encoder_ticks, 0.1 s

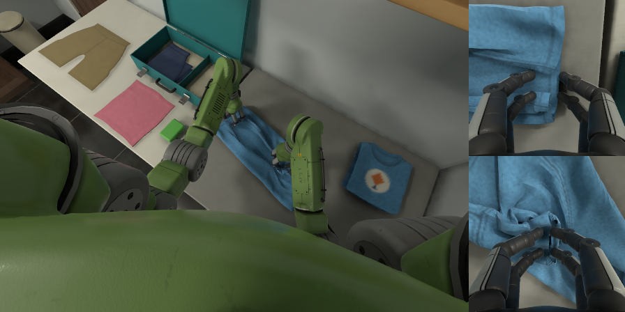R joints -14 -34 50 94 124 143 38, 357 -126 809, 0 0 -100, -18 98 0, 9, tips 18 -13 146, 18 12 146, -18 13 146, -18 -13 146. L joints -10 -1 49 52 137 127 18, 522 110 796, -2 -4 -100, 60 80 -5, 34, tips 18 25 147, 18 -25 147, -18 -25 147, -18 25 147. Torso joints 692. Base. Camera 85 11 1512, 34 7 -94, 20 -98 0
1883,1659,2622,3120,3456,3675,2477,9,18,-13,146,18,12,146,-18,13,146,-18,-13,146,1937,2039,2608,2643,3612,3495,2258,34,18,25,147,18,-25,147,-18,-25,147,-18,25,147,692,0,0,2048

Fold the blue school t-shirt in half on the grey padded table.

1884,1661,2614,3122,3462,3668,2482,9,18,-13,146,18,12,147,-18,13,147,-18,-13,147,1938,2041,2604,2642,3617,3491,2259,34,18,25,146,18,-25,147,-18,-25,147,-18,25,147,692,0,0,2048
